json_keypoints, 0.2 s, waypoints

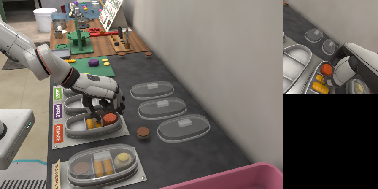R 559 -19 48, 16 5 -99, 94 28 17, 39, tips 22 24 176, 21 108 178, 9 62 104, -14 58 88, -31 56 80. Base. Camera 666 -704 563, 1 84 -54, 100 -1 1
{"arm": {"points": [539.5, -24.4, 166.1, 531.1, -27.4, 42.8, 587.0, -10.7, 52.8], "thumb": [21.6, 24.4, 176.4], "index": [21.4, 108.1, 177.8], "middle": [9.1, 61.6, 104.3], "ring": [-14.1, 57.9, 88.2], "little": [-30.9, 55.9, 79.8]}, "base": [0.0, 0.0, 0.000]}

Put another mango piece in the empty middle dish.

{"arm": {"points": [540.1, -24.2, 174.5, 531.5, -27.2, 51.2, 587.6, -10.4, 61.2], "thumb": [21.6, 24.0, 176.3], "index": [21.4, 108.2, 177.8], "middle": [9.1, 61.6, 104.9], "ring": [-14.1, 57.9, 91.2], "little": [-29.9, 55.9, 81.8]}, "base": [-0.1, 0.1, 0.000]}
